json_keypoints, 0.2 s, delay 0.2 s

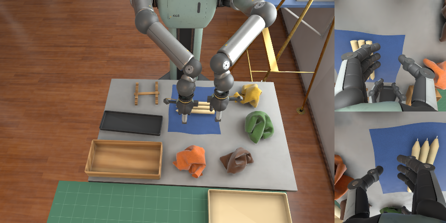R 644 0 854, -1 0 -100, -100 2 1, 30, tips 0 -25 145, 23 23 147, 0 23 147, -23 23 147. L 645 149 884, 1 1 -100, 100 -2 1, 39, tips 0 27 144, 23 -29 146, 0 -29 146, -23 -29 146. Base. Camera 1269 -16 1870, -54 -6 -84, -5 100 -4
{"right": {"points": [644.4, 0.2, 973.9, 668.7, -0.7, 853.7, 618.6, 0.1, 854.0], "thumb": [0.0, -24.7, 144.7], "index": [23.0, 23.1, 146.7], "middle": [0.0, 23.2, 146.9], "ring": [-23.0, 23.4, 146.8]}, "left": {"points": [643.0, 147.9, 1004.0, 674.0, 148.7, 884.4, 615.2, 149.7, 883.6], "thumb": [0.0, 27.2, 143.8], "index": [23.0, -29.3, 146.3], "middle": [0.0, -29.3, 146.3], "ring": [-23.0, -29.3, 146.3]}, "base": [0.0, 0.0, 0.000]}

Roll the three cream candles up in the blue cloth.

{"right": {"points": [656.2, -7.5, 973.6, 681.3, -8.5, 853.4, 629.7, -7.6, 853.7], "thumb": [0.0, -24.9, 144.6], "index": [23.0, 24.1, 146.7], "middle": [0.0, 24.2, 147.0], "ring": [-23.0, 22.7, 146.6]}, "left": {"points": [657.9, 136.9, 994.1, 682.7, 137.9, 874.4, 636.3, 138.7, 873.8], "thumb": [0.0, 16.6, 142.1], "index": [23.0, -22.1, 145.4], "middle": [0.0, -22.1, 145.4], "ring": [-23.0, -22.1, 145.4]}}
